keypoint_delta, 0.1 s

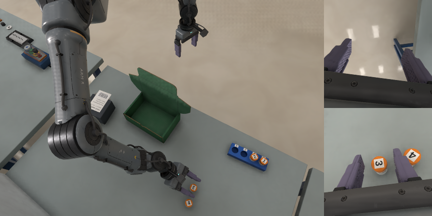R 65 876 111, 71 62 -35, -44 0 -90, 56. L 65 723 724, 0 100 -4, -77 -2 -64, 94. Base. Camera 932, -6 87 48, 100 7 0

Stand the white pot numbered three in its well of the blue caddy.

R501512499500500500500500500 L500500500
